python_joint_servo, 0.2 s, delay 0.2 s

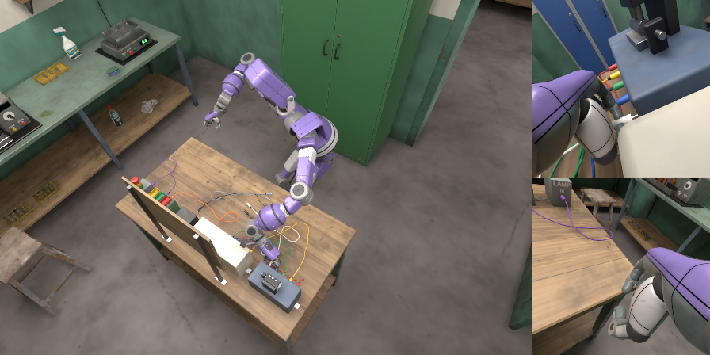R joints 86 97 -74 132 49 -52 82, 422 -351 945, 10 22 -97, 91 -42 0, 11, tips 17 28 106, 17 65 108, 7 44 74, -10 40 66. L joints 100 58 -96 66 49 -92 137, 493 575 852, 8 22 -97, 48 -87 -15, 0, tips 19 -35 106, 19 -55 107, 6 -45 63, -10 -43 56. Torso joints 425. Base. Camera 680 1153 2427, -21 -55 -81, -89 45 -8
right.servo_j([1.493, 1.696, -1.289, 2.311, 0.854, -0.904, 1.423])
right.gripper.move(0.011)
right.move_thumb(0.017, 0.028, 0.106)
right.move_index(0.017, 0.065, 0.108)
right.move_middle(0.007, 0.044, 0.074)
right.move_ring(-0.010, 0.040, 0.066)
left.servo_j([1.744, 1.019, -1.678, 1.150, 0.857, -1.605, 2.392])
left.gripper.move(0.000)
left.move_thumb(0.019, -0.035, 0.106)
left.move_index(0.019, -0.055, 0.107)
left.move_middle(0.006, -0.045, 0.063)
left.move_ring(-0.010, -0.043, 0.056)
torso.move(0.425)
base.move(0.000, 0.000, 0.000)

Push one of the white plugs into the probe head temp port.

right.servo_j([1.493, 1.695, -1.289, 2.310, 0.854, -0.905, 1.422])
right.move_thumb(0.017, 0.029, 0.106)
right.move_index(0.017, 0.066, 0.108)
right.move_ring(-0.010, 0.040, 0.065)
left.servo_j([1.743, 1.011, -1.677, 1.132, 0.855, -1.597, 2.386])
left.move_thumb(0.021, -0.053, 0.096)
left.move_index(0.023, -0.038, 0.094)
left.move_ring(-0.010, -0.044, 0.056)
